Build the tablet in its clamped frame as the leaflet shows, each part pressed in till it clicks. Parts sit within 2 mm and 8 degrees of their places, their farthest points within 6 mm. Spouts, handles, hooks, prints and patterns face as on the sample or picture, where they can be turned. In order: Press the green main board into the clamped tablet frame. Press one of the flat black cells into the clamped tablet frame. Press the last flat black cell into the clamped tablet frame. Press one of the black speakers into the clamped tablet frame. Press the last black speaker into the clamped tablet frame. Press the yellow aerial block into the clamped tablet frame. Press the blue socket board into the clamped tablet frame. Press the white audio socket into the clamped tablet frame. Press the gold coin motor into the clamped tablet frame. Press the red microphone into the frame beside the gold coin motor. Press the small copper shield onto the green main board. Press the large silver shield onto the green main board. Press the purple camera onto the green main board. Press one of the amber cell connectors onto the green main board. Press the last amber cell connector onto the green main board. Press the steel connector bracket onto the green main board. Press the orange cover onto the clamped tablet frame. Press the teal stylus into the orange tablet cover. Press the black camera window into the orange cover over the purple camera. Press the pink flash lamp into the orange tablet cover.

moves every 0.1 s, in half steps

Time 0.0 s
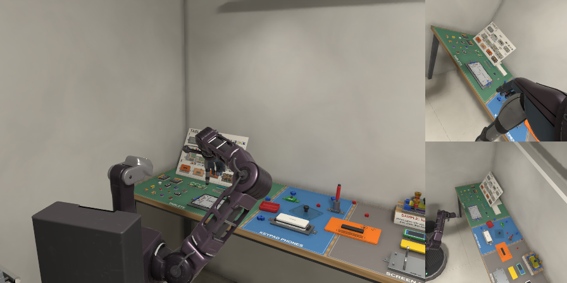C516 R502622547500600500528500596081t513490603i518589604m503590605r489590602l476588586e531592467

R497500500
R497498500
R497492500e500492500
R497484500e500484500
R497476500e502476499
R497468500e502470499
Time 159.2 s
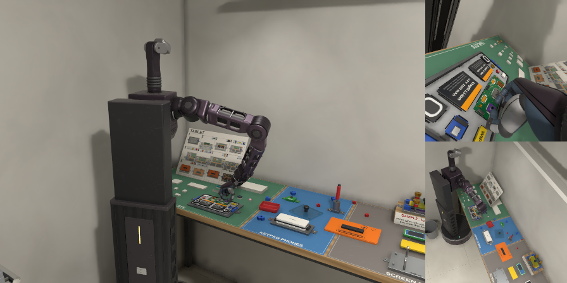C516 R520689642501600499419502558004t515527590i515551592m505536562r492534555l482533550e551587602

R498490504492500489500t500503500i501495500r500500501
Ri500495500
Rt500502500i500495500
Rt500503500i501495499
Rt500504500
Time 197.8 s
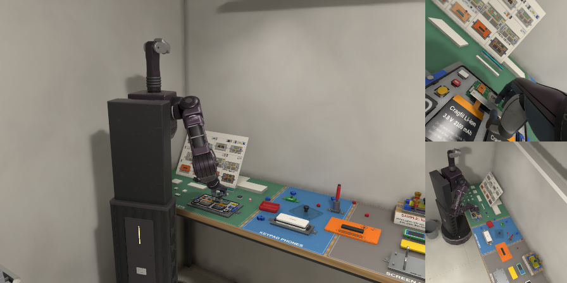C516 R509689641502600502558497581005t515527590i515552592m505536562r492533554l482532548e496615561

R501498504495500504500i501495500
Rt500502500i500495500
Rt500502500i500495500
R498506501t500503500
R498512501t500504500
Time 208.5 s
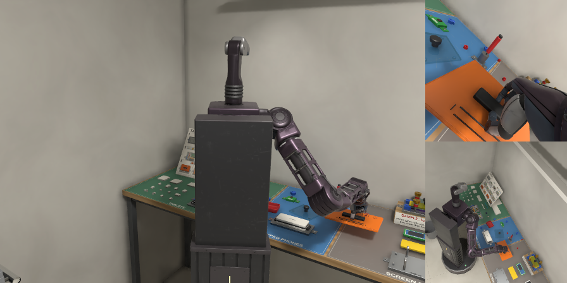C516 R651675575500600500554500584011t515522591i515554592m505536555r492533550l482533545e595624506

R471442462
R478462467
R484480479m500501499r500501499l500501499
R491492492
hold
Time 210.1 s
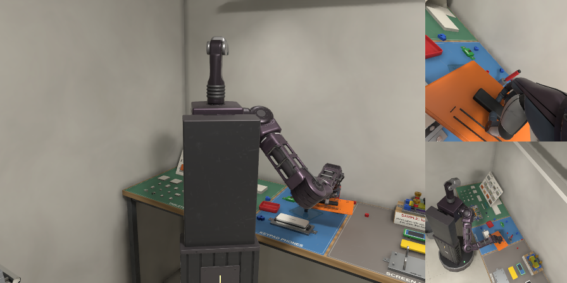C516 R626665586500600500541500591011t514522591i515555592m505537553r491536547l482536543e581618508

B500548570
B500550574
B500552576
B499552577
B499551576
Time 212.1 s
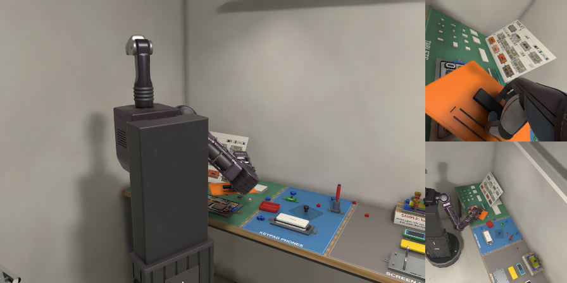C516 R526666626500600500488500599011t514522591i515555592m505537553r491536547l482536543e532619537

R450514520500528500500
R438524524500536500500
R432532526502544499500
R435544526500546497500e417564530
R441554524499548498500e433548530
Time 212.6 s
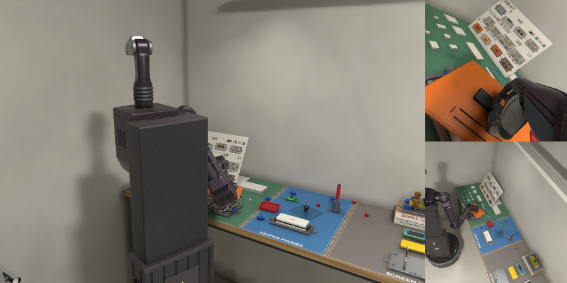C516 R510675633500600500525500597011t514522591i515555592m505537553r491536547l482536543e514636543

R458558517500546500500e450532527
R474556509502544499500e463522520
R488542504502534499500e474514515
R496526501502524499500e483508510
R499512498
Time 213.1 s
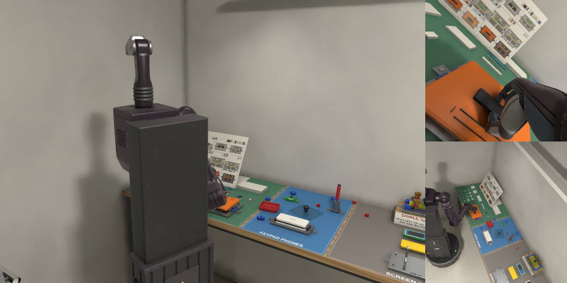C516 R505686635500600500553500585011t514522591i515555592m505537553r491536547l482536543e504642548

R497502500500504500500
hold
R500498500
R500500500
R500504500e508496504
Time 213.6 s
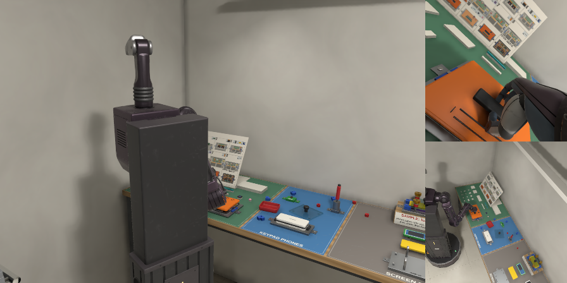C516 R505686635500600500554500584011t514522591i515555592m505537553r491536547l482536543e504642548

R501508502e514494505
R501508502e516494505
R499506498e514494505
R499506498e510496503
R499506498e502500503
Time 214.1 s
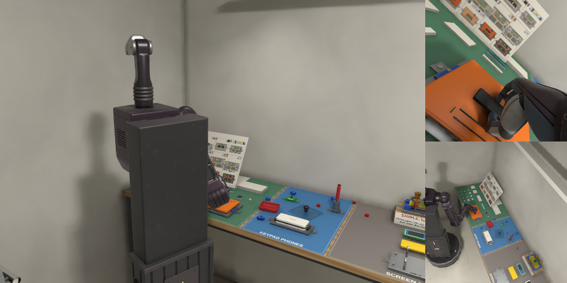C516 R505688635500600500554500584011t514522591i515554592m505537553r491536547l482536543e507640549

Re501500502
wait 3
R498506501
R498510501
R497520500
R499532498
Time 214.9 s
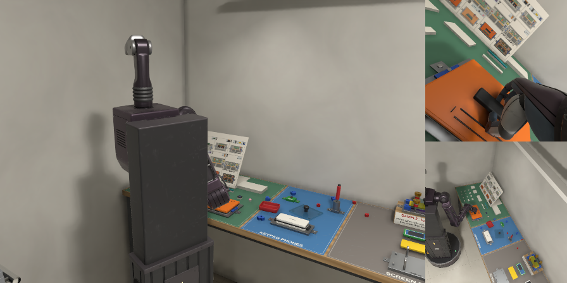C516 R505689635500600501554499584011t514522590i515555591m505537553r491536547l482536543e507641549

R500530500
R500526500497502500500
R500510500
R500496500
R500492500
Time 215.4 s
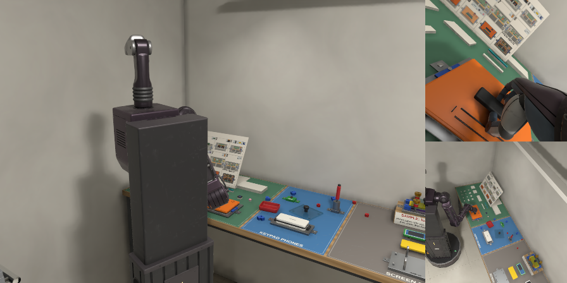C516 R505690635500600500555500584011t514522590i515555591m505537553r491536547l482536543e506641549

R500490500
R499490498
hold
Rt501506497
hold
Rt501505498i501495498
Rt500502499i500498499
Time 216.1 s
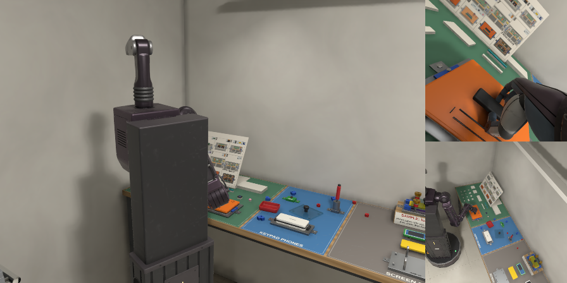C516 R505689635500600500555500584012t514522592i515554592m505537553r491536547l482536543e507641549

Rt500499500i500501500
Rt499497500i499503500
Rt499495499i500504499
Rt499496500
R498500501t500500499i500503500m500499503r500499502l500500501
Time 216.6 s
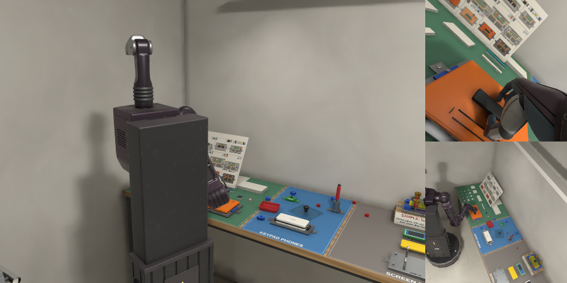C516 R505688635500600500555500584018t514518591i514558592m505537553r491536547l482536543e507641549

Rm500499506r500499503l501498504
R497498500m500499506l500499503
R496486498m500500505r500499505l500498504
R497476500t501505500i501494500m500500504r500499506l500499504
R499472506
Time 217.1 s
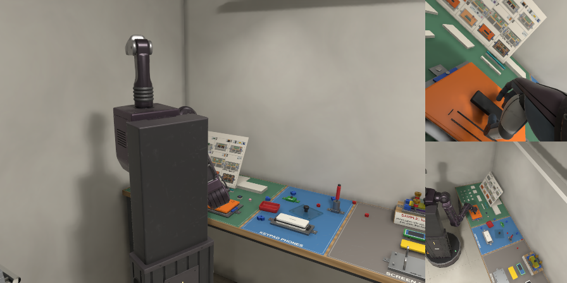C516 R505686635500600500555500584017t514519591i514560592m505536560r491534552l481533547e507640549

R504476515r500500502l501500502
R509478536t500502500
R514482559500502500500t500502500
R520488583500504500500t500498499i500499499e508494581
R525494596500506500500t500501499i500496498m500500499r500500499l500500499
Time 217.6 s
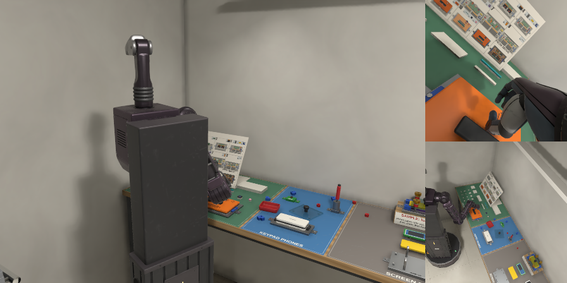C516 R509681647500600500556500583009t514524591i515554592m505536562r491534556l482533550e509640561

R527500602t500501500i499500500m500501500r501500500l500499500
R527504602500504500500t500502500l500499500
R528510601502504499500m500500501l500500501
R526514598502504499500i500501500r499500500
R522520586502506499500r499500500
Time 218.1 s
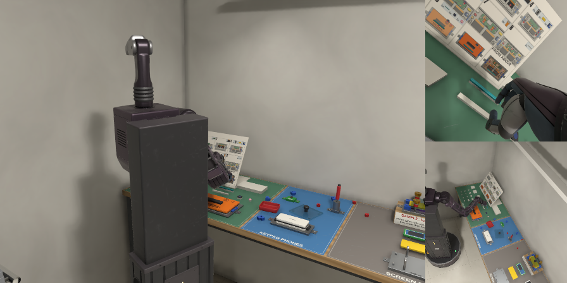C516 R517683675500600499559500580008t514525590i515554592m505536562r492534556l482533550e506634588

R518524571
R512526543502504499500
R504522519
R499514506
hold
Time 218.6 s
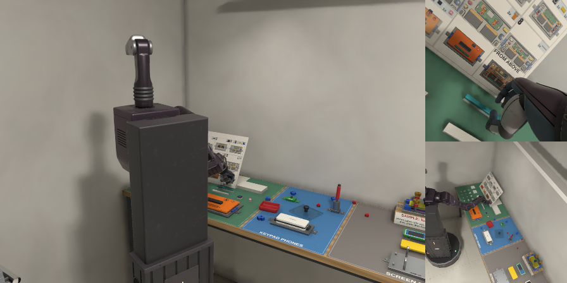C516 R520689686500600500562500579008t514525590i515554592m505536563r491534556l482533551e501629601

hold
hold
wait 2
R499498496
hold
hold
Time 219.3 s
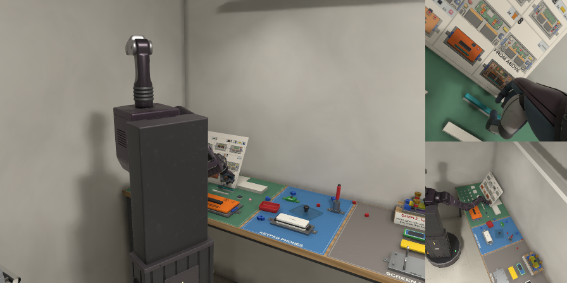C516 R520689685500600500562500579008t514525590i515554592m505536563r491534556l482533551e501629600

hold
R498506497
R498514497
R496514498
R498510497t500504500i500495500
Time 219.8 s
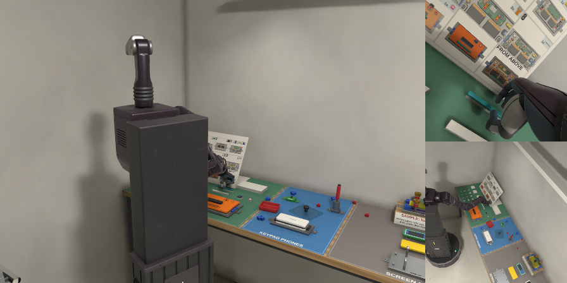C516 R520691685500600500562500579007t514525590i515554592m505536563r491534556l482533551e501629601

R499506498
R499504498i501495500
Ri501495500
Rt500502500i501495500
Ri500495500
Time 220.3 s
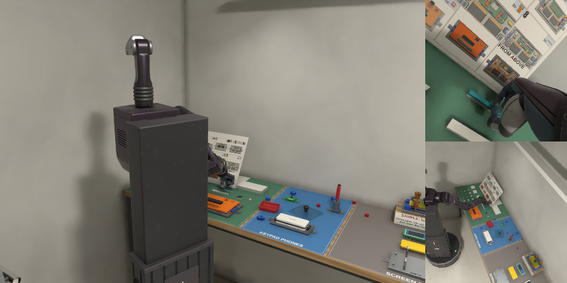C516 R520692685500600500562500579000t514529590i516547592m505536562r491534556l482533551e500629601

R499498498t500499500i500499499l500500499
R499496498t501502498i501497497m500500499r500500499
R498486494t501506497i501495496m500500497r500500497l501500498
R495472486
R486462465i501494498m500500497r500500497l501500498
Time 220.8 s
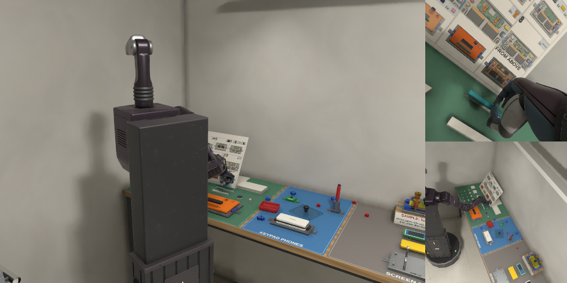C516 R519688683500600500562500579000t515528591i516546591m506536560r491534553l482533548e501630599

R479458438t501507497m500500497l501500498
R470462407500498500500r500500498
R463472388m500500497r500500498l500500498e528534391
R460482377
R459490376i501494496m500500497r500500498l500500498
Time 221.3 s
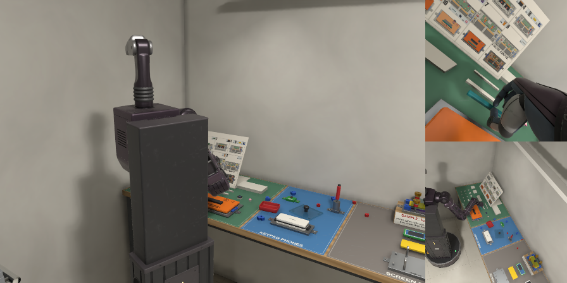C516 R511681657500600501561499579000t515529590i516546593m506536556r492533550l482533546e508639574

R458498374
R459504378
R464510392i500494496m500501499r500501498l500501499
R469516408e492496416
R478520441498498501500e495494444
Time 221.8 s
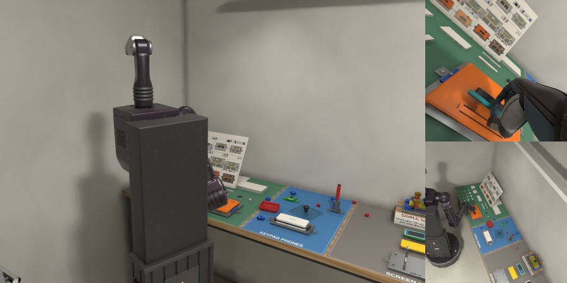C516 R501683629500600501561499579000t515529591i515546592m506537553r492534548l482534544e505641546

R488522467e494496469
R494516485
Rr500501499l500501499
hold
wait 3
R497500502
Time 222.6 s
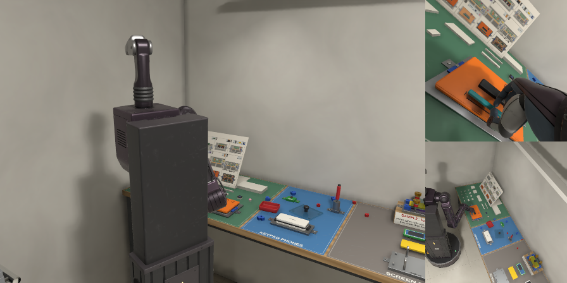C516 R500685626500600500561500579000t515529591i515546592m506537553r492535547l482535543e504641541

hold
hold
hold
R498504501
R498508501
R497510500
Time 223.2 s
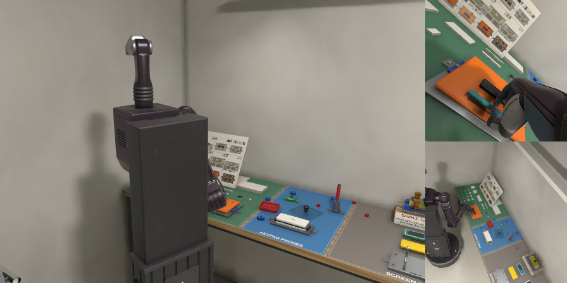C516 R500687627500600500561500580000t515529591i515546592m506537553r492535547l482535543e504641542

R497508500
hold
R497502500
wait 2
R497496500499494498500t501512493i502489492m500500501r500501501l500500501e516494501
R496494498499490498500t502520487i504482486e530488503
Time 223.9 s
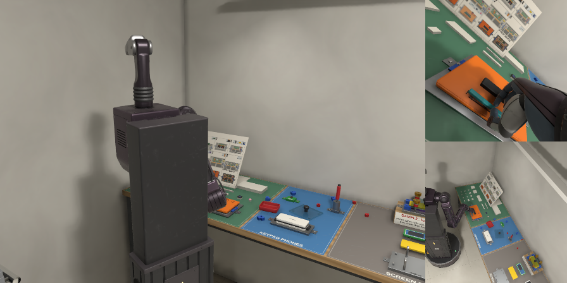C516 R500687627500600500560500580000t515529591i515546592m506537553r492535547l482535543e505640542

R496496498500492500500t503523483i505479481e528488504
R497504500m500500499l501500500e521492504
R498508501t504524483i505478481r499500499e516494508
R500512500l500500499e513494508
R497520500e505498504
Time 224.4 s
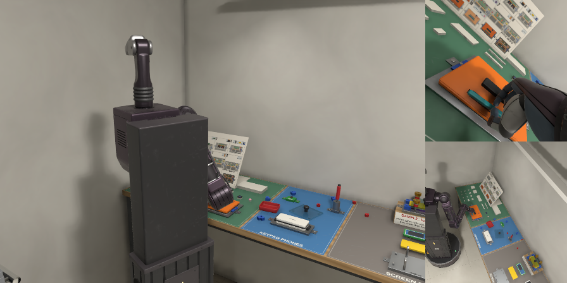C516 R500687627500600500557500582000t514530590i516547592m506537553r491536547l482535543e510638543

R497528500e498502501
R497530500
hold
R497516500
R499500498
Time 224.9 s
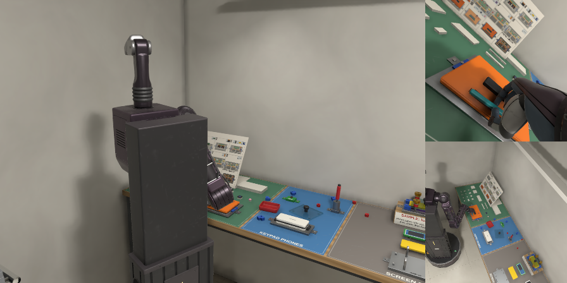C516 R500689626500600501556499583000t513530589i516547592m506537553r491536547l481535543e510638543

R500494500
R500492500
hold
Ri506477479
hold
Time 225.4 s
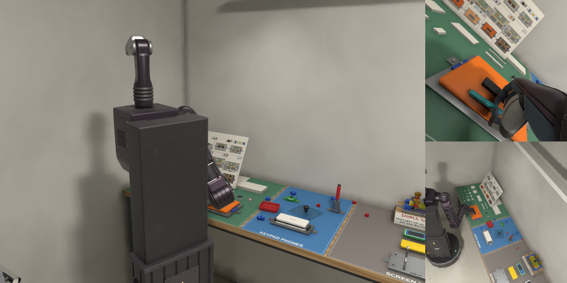C516 R500688626500600500557500582000t513530590i516547593m506537553r491536547l481535543e511638543

hold
R497496500500508500500t504519487i505479483r500501500
R496496498500514500500t504516490i504482486
R496500498500512500500t503514492i503484488
R499504498t502510495i502488492
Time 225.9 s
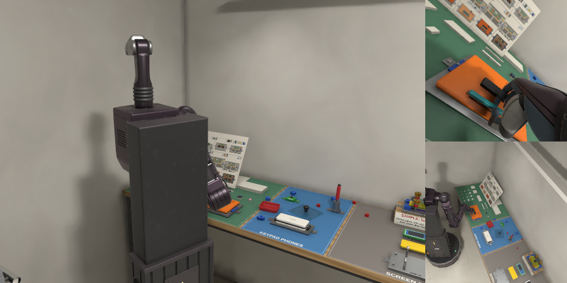C516 R500687626500600500562500578000t513530590i516547593m506537553r491536547l481535543e508639543

R500504500t501504499i501496498
Rt499499500i499501500
R497500500t500497500i499504500
Rt500495500i499505500
hold
